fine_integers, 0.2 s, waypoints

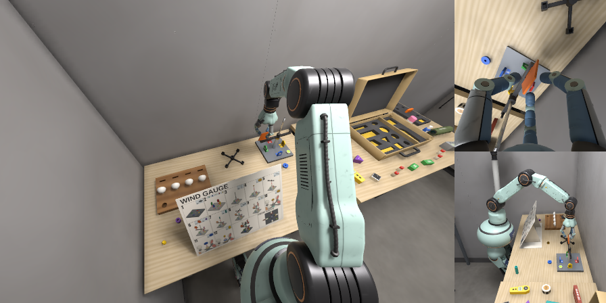R 569 -177 179, -3 -3 -100, 100 5 -3, 38, tips 0 -27 147, 23 14 146, -23 13 147. Base. Camera 43 189 771, 60 -17 -78, -27 -96 0
56934,-17747,17945,21622,22741,-685,3785,0,-2697,14687,2333,1361,14632,-2322,1339,14652,0,0,0

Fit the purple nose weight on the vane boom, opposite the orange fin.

56742,-16964,20745,21559,22799,-684,3761,0,-2678,14682,2264,1360,14657,-2301,1333,14616,-47,2,0
